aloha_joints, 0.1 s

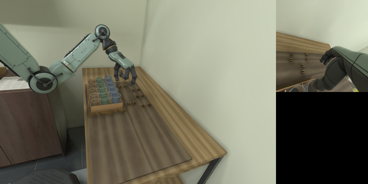R joints 32 19 110 -33 -106 45, 485 -368 998, 0 0 -100, -4 -100 0, 69, tips 19 12 149, 31 100 150, 9 100 150, -13 48 79. Torso joints 699. Base. Camera -159 -619 1331, 84 21 -50, 30 -95 10
[0.556, 0.339, 1.912, -0.580, -1.843, 0.781, 0.60, 0.019, 0.012, 0.149, 0.031, 0.100, 0.150, 0.009, 0.100, 0.150, -0.013, 0.048, 0.079, 0.699, 0.000, 0.000, 0.000]

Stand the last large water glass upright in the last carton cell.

[0.564, 0.379, 1.892, -0.581, -1.857, 0.764, 0.60, 0.019, 0.011, 0.149, 0.031, 0.100, 0.150, 0.009, 0.101, 0.150, -0.013, 0.048, 0.080, 0.699, 0.000, 0.000, 0.000]
